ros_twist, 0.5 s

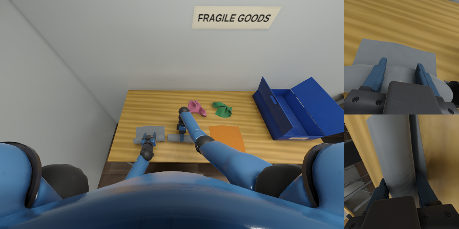R 426 -76 33, -56 4 -83, 82 -7 -56, 55. L 439 170 65, 81 8 -58, 9 -100 0, 60. Base. Head 0 58. Camera 98 0 902, 53 0 -85, 0 -100 0

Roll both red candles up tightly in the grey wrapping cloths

right_twist: {linear: {x: 0.000, y: 0.000, z: 0.000}, angular: {x: 0.00, y: 0.00, z: 0.00}}
right_gripper: {position: 0.047}
left_twist: {linear: {x: 0.037, y: 0.003, z: -0.012}, angular: {x: 0.01, y: -0.01, z: 0.00}}
left_gripper: {position: 0.060}
cmd_vel: {linear: {x: 0.000, y: 0.000}, angular: {z: 0.000}}
head: {pan: 0.00, tilt: 0.00}
